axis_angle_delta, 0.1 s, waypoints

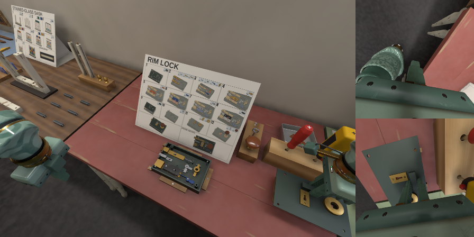R 326 -392 85, 1 0 -100, 89 -45 1, 16. L 358 332 98, 0 0 -100, 98 -21 0, 0. Base. Head 0 48. Camera 164 0 565, 67 0 -74, 0 -100 0

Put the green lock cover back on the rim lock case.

right position: 0.1 0.5 4.5; rotation: 0.71 0.21 -0.67 0.6; gripper: 0.0
left position: 0.0 0.0 -0.1; gripper: 0.0
base: 0.0 0.0 0.1
head: -0.2 0.1
